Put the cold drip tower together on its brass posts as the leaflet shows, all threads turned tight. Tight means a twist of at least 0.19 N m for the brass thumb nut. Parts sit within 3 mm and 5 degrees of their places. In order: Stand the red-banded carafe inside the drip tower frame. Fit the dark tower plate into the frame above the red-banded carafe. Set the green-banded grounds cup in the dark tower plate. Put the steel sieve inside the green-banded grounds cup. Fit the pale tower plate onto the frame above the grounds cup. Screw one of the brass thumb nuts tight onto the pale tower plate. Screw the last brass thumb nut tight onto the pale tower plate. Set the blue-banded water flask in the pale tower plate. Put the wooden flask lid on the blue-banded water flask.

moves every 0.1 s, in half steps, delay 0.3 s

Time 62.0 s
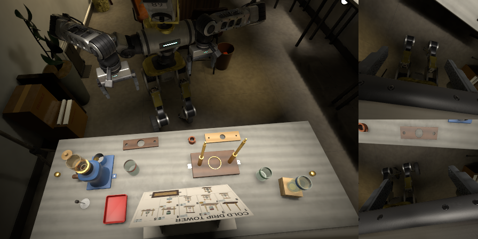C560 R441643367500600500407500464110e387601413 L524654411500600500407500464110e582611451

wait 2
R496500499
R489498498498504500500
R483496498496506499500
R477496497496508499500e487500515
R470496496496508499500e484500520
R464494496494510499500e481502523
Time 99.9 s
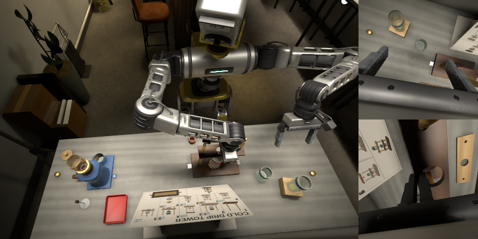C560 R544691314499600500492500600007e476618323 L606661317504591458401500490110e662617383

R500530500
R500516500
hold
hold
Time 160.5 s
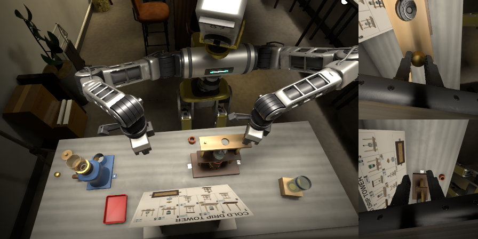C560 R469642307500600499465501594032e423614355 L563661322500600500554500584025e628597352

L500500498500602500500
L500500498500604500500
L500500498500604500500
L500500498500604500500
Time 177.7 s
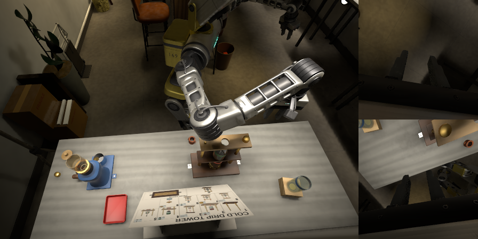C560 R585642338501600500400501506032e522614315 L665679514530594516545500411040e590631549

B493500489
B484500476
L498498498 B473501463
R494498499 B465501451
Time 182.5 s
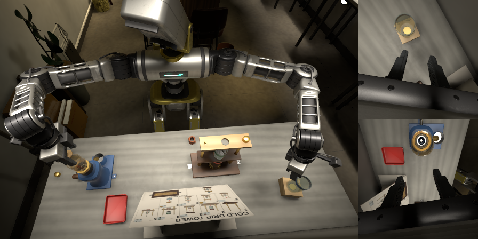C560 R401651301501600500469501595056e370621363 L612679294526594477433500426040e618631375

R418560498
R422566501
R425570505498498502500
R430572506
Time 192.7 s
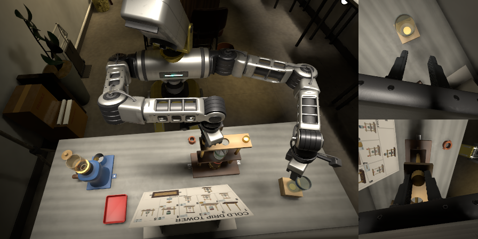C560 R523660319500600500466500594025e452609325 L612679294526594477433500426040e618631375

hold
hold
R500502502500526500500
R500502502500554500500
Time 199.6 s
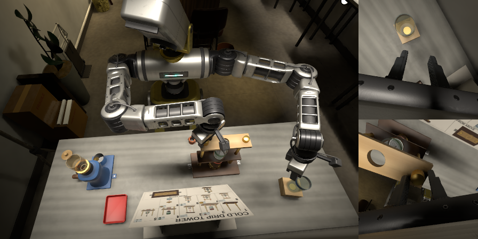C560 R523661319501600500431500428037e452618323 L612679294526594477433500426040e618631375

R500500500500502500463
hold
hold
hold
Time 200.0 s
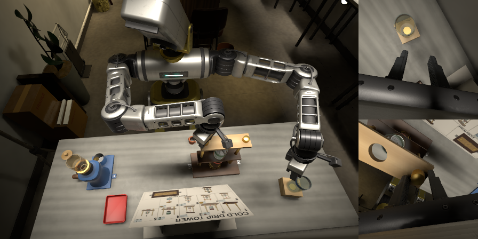C560 R523661319501600500433500425032e452618323 L612679294526594477433500426040e618631375

R500500500500510500500
R500500500500532500500
R500500500500560500500
R500500500500584500500
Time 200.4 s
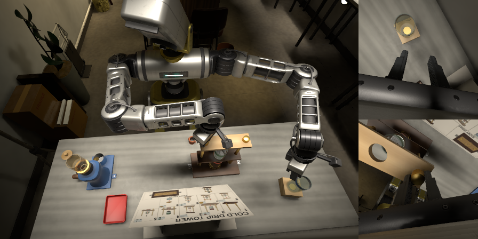C560 R523661319501600500431500428025e452618323 L612679294526594477433500426040e618631375

R500500500500596500500
R500500498500602500500
R498500498500604502500
R498500498500604502500e499480504
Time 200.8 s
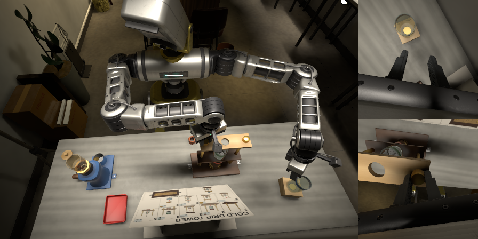C560 R523661319501600500403501476025e452616323 L612679294526594477433500426040e618631375

R498500498500602500500
R496500499500602502500
R496500499500604502500
R496500499500604502500
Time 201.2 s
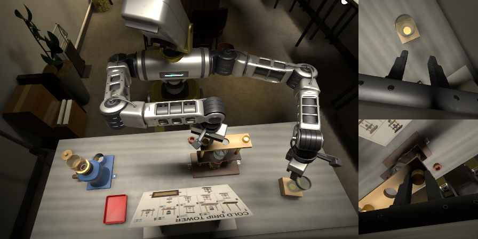C560 R524661319500600499414501551025e452613324 L612679294526594477433500426040e618631375

R496500501500602502500
R494500501500602502500
R494500501500604502500
R494500501500604502500
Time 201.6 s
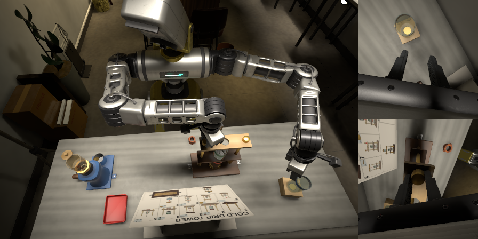C560 R524661319500600500474500597025e452610325 L612679294526594477433500426040e618631375

R495500503502602502500
R495500503502602500500
R495500503500602500500e498476511
R495500505502602502500
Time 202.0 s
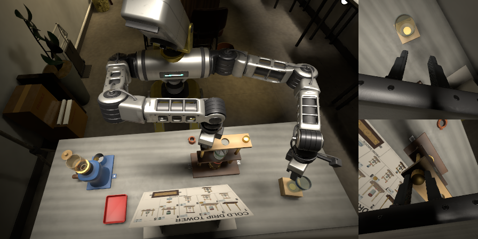C560 R524661319500600500557500582025e452607326 L612679294526594477433500426040e618631375

R495502505502604502500
R495502505502604502500
R497502505502602502500
R497502507502602502500
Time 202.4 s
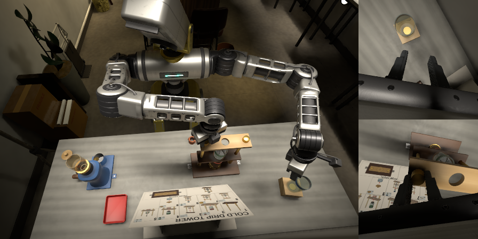C560 R524661319500600500596500528025e452602328 L612679293525594477433500426040e618631375

R497502507502602500500
R499502506502602500500
R499502506502602502500
R499502504500602502500
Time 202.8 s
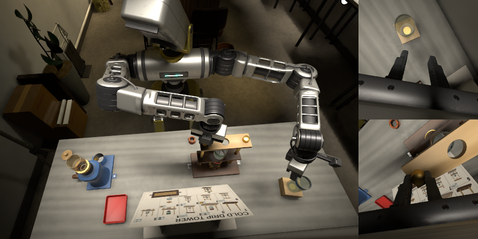C560 R523661319501600500588499453025e452598330 L612679293526594477433500426040e618631375

R501502504500596500500
R501500504502580500500
R501500504502558500500
R501500504502528500500
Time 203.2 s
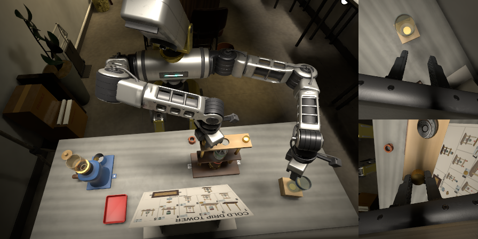C560 R523661319500600500532500405025e453592334 L612679294526594477433500426040e618631375

hold
hold
R500500502500500500512
hold
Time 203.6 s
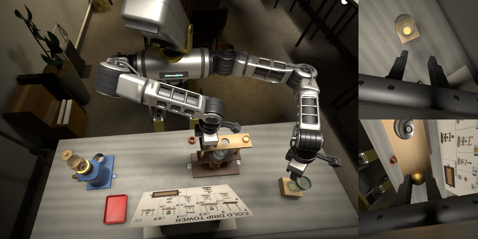C560 R523661319501600500506500400025e454591335 L612679294526594477433500426040e618631375

hold
hold
R500500500502490500500
R500502500502466500500
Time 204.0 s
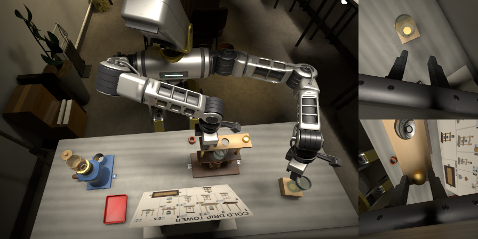C560 R523661319500600499505499400037e454590335 L612679294526594477433500426040e618631375

R500502500500440500500
R500500500500416500500
R500500500500402500500
R500500500500398500500
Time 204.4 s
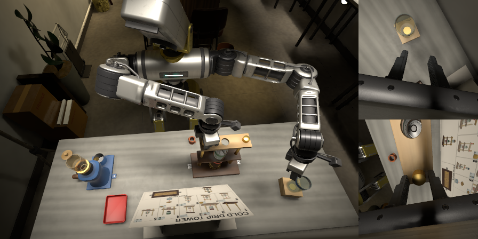C560 R523661319501600500529500404037e453593334 L612679294526594477433500426040e618631375

R500500500500396500500e497518488
R500500500500396500500
R500500500500396500500
R500502500500396498500
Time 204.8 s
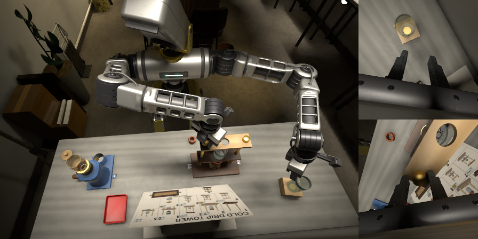C560 R523661319500600501591500459037e452597330 L612679294526594477433500426040e618631375

R500500500500398498500
R500500500498398500500
R500500500498396500500
R500500500500396500500
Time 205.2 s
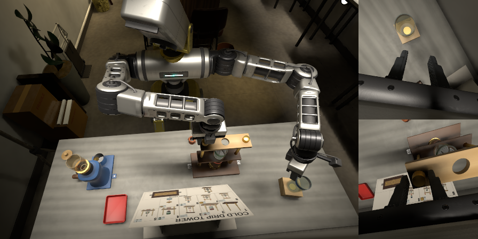C560 R523661319500600501594500535037e452602328 L612679294526594477433500426040e618631375

R500500500500396500500
R500502500500396500500
R500500500500396500500
R500500500500398500500
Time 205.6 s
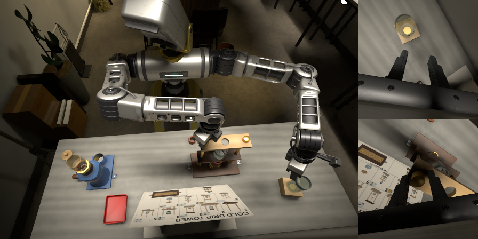C560 R523661319500600500550500586037e451607326 L612679294526594477433500426040e618631375

R500500500500398500500
R500500500500396500500
R500500500500396500500
R500500500500396500500
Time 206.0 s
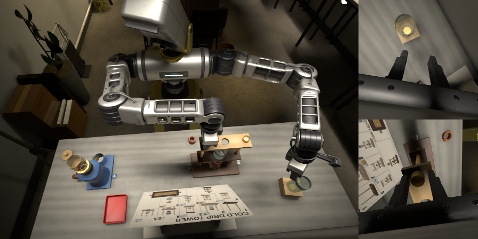C560 R523661319500600500475500597037e451611324 L612679294526594477433500426040e618631375

R500500500500396500500
R500500500500396500500
R500502500500398500500
R500500500500398500500
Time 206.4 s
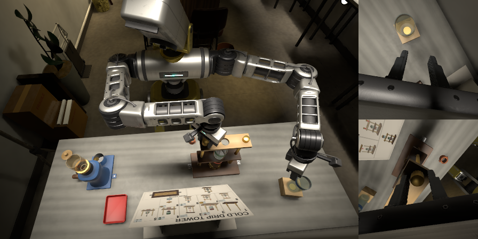C560 R523661319500600500414500551037e451614323 L612679294526594477433500426040e618631375

R500500500500396500500e504504499
R500500500500396500500
R500500500500404500500
R500500500500418500500
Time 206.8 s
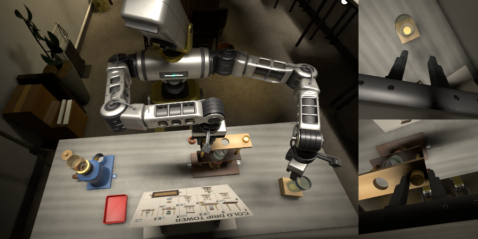C560 R523661319500600500403500476037e452616323 L612679294526594477433500426040e618631375

R502500500500442500500
R500500500500472500500
hold
R500500500
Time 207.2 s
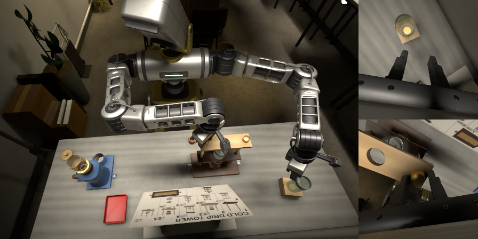C560 R523661319500600500435500424037e452618323 L612679294526594477433500426040e618631375

R500500500500500500500
hold
hold
R500500500500500500463
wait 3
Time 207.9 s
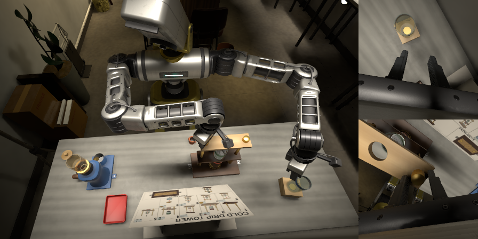C560 R523661319500600500436500423037e452618322 L612679294526594477433500426040e618631375

R500500500500510500500
R500500500500534500500
R500500500500560500500
R500500500500584500500
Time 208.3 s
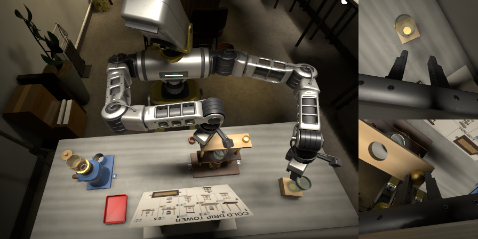C560 R523661319500600500436500423025e452618322 L612679294526594477433500426040e618631375

R500500500500598500500
R500500498500602500500
R498500498500604500500
R498500498500604500500
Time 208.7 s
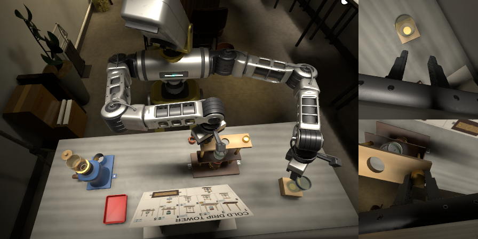C560 R523661320500600500407500464025e452616323 L612679294526594477433500426040e618631375

R498500498500604500500
R498500498500604502500
R496500499500604502500
R496500499500604502500
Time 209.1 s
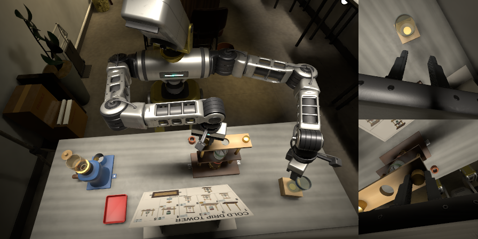C560 R524661319500600500408500539025e452614323 L612679294526594477433500426040e618631375

R494500499500604502500e497476507
R494500501500604502500
R494500501500604502500
R494500501500602502500
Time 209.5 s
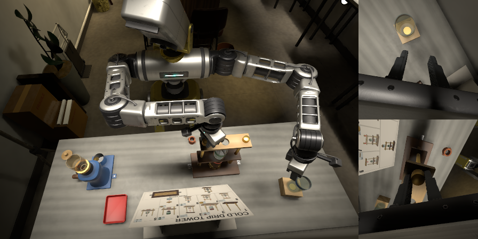C560 R524661319500600500463500593025e452610324 L612679294526594477433500426040e618631375

R495500503500602502500
R495502503502604502500
R495502503502604500500
R495502505502602500500
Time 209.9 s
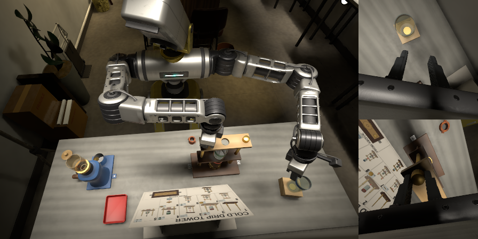C560 R524661319500600500538500592025e452607326 L612679294526594477433500426040e618631375

R495500505502602502500
R495500505502604502500
R497500505502604502500
R497500507502602502500
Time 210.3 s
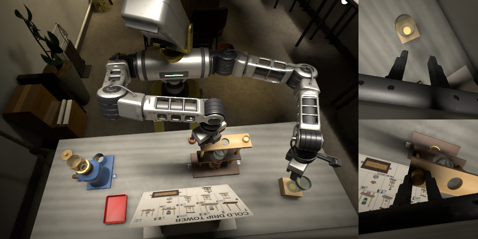C560 R524661319501600500592500539025e452603327 L612679293526594477433500426040e618631375

R497500507502602502500
R499500506502604500500
R499502506502604500500
R499502506502602500500e509470521
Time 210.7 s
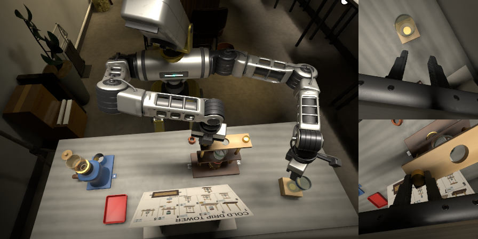C560 R523661319500600500593500463025e452598330 L612679293526594477433500426040e618631375

R501500504500596500500
R501500504500580502500
R501500504502558500500
R501500504502530500500
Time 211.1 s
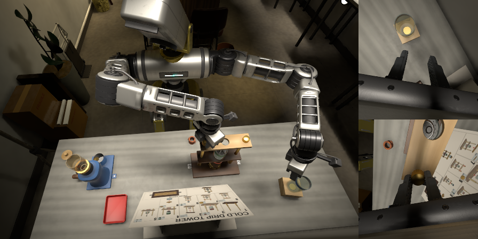C560 R523662319501600500541500409025e453592334 L612679294526594477433501426040e618631375

hold
hold
R500500502500498500512
hold
